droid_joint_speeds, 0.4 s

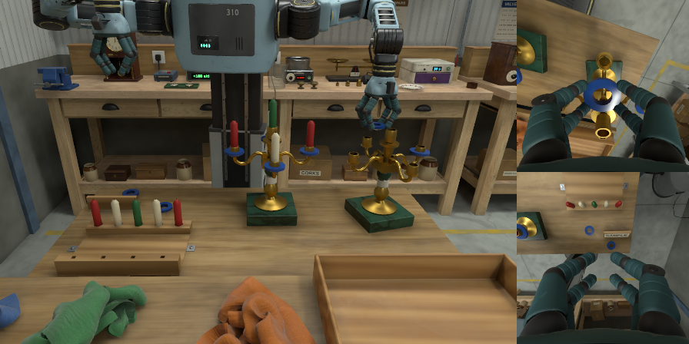R joints 94 70 -71 133 -73 105 -33, 332 -229 423, 0 0 -100, 15 -99 0, 19, tips 18 -18 131, 19 18 131, -19 18 131, -19 -17 131. L joints 73 136 -92 138 -93 69 117, 196 463 271, 4 0 -100, -42 91 -1, 37, tips 19 26 131, 19 -28 131, -19 -26 130, -19 24 131. Torso joints 810. Base. Camera 1239 269 574, -90 -13 -42, -14 99 1

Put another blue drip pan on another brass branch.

[0.00, 0.01, 0.00, 0.01, 0.00, 0.00, 0.00, 0.83, 0.000, 0.000, 0.000, 0.000, 0.000, 0.000, 0.000, 0.000, 0.000, 0.000, 0.000, 0.000, 0.03, -0.03, -0.17, -0.02, -0.14, -0.11, 0.03, 0.80, 0.000, 0.000, 0.000, 0.000, 0.000, 0.000, 0.000, 0.000, 0.000, 0.000, 0.000, 0.000, 0.001, 0.000, 0.000, 0.000]
